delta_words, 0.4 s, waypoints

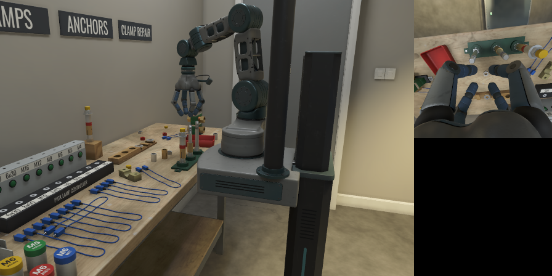R -77 256 1393, 0 100 0, -93 0 -36, 40, tips 0 -29 157, 30 0 157, 0 30 157, -29 0 157. Base. Camera 452, 0 26 97, 100 -1 0

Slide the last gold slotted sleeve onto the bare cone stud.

R left 100 down 128 near 39 cw 13 open 1t500500500i500500500m500500500r500500500 B500500500
